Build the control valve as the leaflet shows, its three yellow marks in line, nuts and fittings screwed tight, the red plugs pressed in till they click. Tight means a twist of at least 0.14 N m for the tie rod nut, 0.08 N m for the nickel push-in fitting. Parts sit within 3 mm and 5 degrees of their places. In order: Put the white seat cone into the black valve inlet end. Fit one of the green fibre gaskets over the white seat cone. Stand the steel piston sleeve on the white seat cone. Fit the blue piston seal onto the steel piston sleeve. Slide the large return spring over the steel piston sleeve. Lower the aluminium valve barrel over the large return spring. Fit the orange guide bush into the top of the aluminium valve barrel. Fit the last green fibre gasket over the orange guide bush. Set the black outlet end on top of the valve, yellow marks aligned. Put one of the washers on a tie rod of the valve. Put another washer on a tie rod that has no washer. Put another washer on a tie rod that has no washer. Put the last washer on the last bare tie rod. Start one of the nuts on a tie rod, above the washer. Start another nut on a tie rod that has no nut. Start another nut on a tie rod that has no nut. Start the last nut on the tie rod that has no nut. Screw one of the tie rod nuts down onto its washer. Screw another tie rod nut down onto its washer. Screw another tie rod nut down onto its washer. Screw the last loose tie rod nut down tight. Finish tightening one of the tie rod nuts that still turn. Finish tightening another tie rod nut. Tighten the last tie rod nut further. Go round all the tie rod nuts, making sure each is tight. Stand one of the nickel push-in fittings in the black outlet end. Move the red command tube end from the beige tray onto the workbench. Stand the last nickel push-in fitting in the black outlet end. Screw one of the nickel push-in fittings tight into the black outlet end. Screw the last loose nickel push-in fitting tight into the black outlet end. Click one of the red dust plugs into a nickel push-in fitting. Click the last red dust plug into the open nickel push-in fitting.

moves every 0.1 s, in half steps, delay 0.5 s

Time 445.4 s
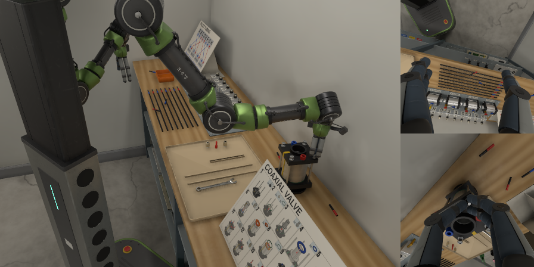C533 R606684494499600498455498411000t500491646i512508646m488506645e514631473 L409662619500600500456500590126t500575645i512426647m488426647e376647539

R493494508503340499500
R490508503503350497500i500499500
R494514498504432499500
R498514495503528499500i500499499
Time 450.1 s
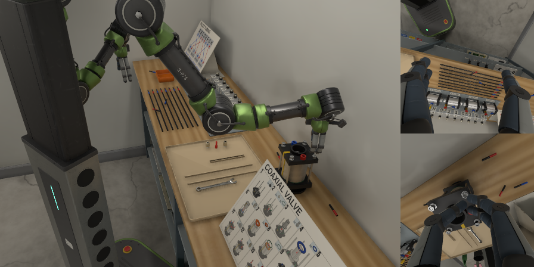C533 R603679492504600500494500400000t500491646i512508647m488507645e513632471 L409662619500600500456500590126t500575645i512426647m488426647e376647539

R483494494485444452500
R481494494477438450500
R479492493465426448500
R478494490454418450500
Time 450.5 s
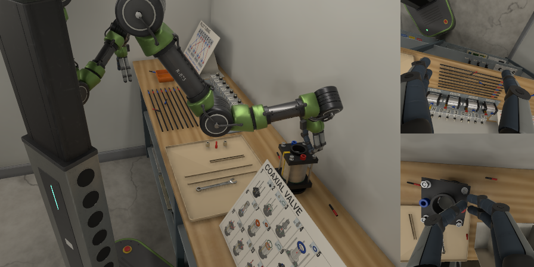C533 R600677491522597502546492412000t500491646i512508647m488507645e510634471 L410662619500600500456500590126t500575645i512426647m488426647e376647539

R478494490445416456500
R478496490440416465500
R478498490436418472500
R478498490433420479500
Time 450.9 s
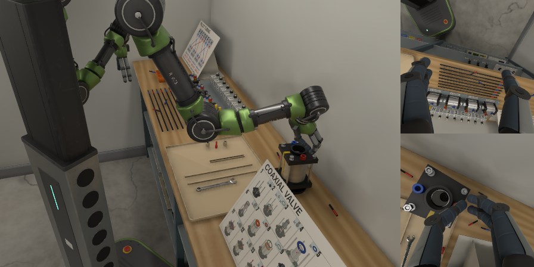C533 R599676490545589507567471432000t500491646i512508647m488507645e500639471 L409662619500600500456500590126t500575645i512426647m488426647e376647539

R480498489431422487500
R480498489429422497500
R482496490430420506500
R482496490431418516500
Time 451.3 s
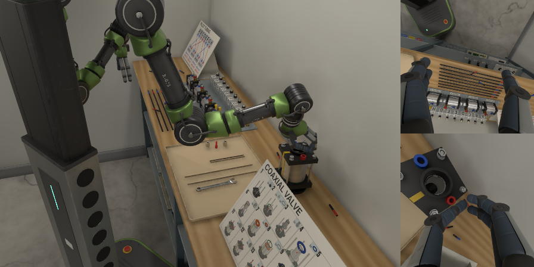C533 R596675489563577509576440476000t500491646i512508647m488507645e491642472 L409662619500600500456500590126t500575645i512426647m488426647e376647539

R484496490435418524500
R486496491444428527500
R488498492454438529500
R489500494464448530500
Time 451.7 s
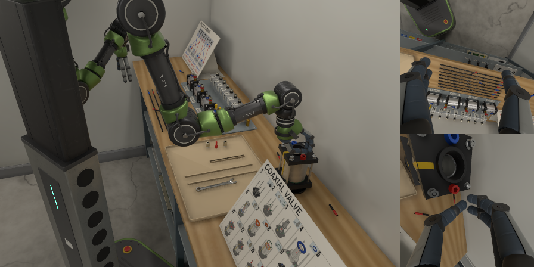C533 R594675487566574510571433524000t500491646i512508647m488507645e486644473 L409662619500600500456500590126t500575645i512426647m488426647e376647539

R491498495469450529500
R491500495473452531500
R492500493477450530500
R494502494479450531500
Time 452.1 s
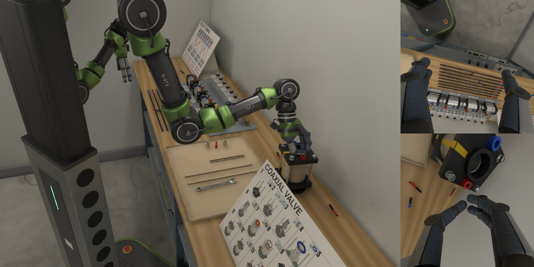C533 R591675486554584508550460576000t500491646i512508647m488507645e488643475 L409662619500600500456500590126t500575645i512426647m488426647e376647539

R492502493481446531500
R490504492479434531500
R488506492479418531500
R484510490482404528500
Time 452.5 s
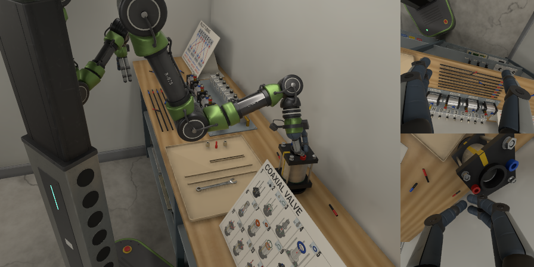C533 R590676485538592505531482593000t500491646i512508647m488507645e492642477 L409662619500600500456500590126t500575645i512426647m488426647e376647539

R482510490485398525500
R480510489489394520500
R481508487491394514500
R481510487495394509500
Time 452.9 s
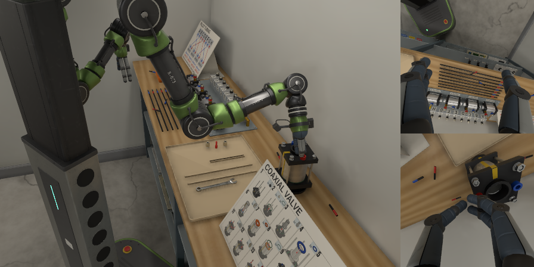C533 R588676484521598503504496600000t500491646i512508647m488507645e496640478 L409662619500600500456500590126t500575645i512426647m488426647e376647539

R483508488496394505500
R482510490497396501500
R483508488498402499500
R486506491500418500500
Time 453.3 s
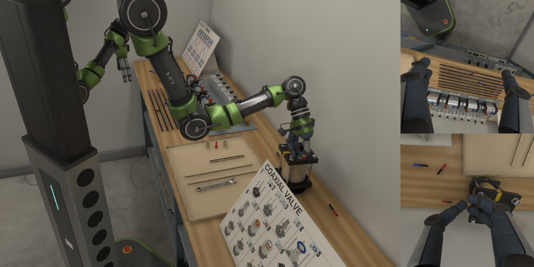C533 R586678483505600502454501589000t500491646i512508647m488507645e493641477 L409662619500600500456500590126t500575645i512426647m488426647e376647539

R488504492501440498500
R493502496501462498500
hold
hold
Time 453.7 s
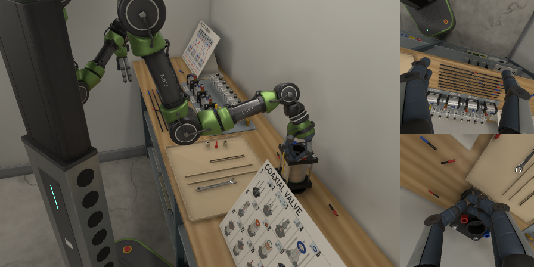C533 R583680481499600500414499550000t500491646i512508647m488507645e486644474 L409662619500600500456500590126t500575645i512426647m488426647e376647539

hold
hold
hold
hold
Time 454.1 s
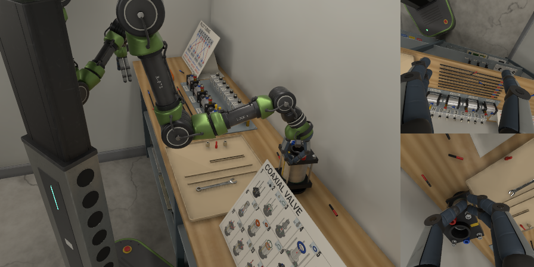C533 R582681480500600500401500515000t500491646i512508647m488507645e481645472 L409662619500600500456500590126t500575645i512426647m488426647e376647539

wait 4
R510498539
R519498574
R521498575
R513498549
R506500521
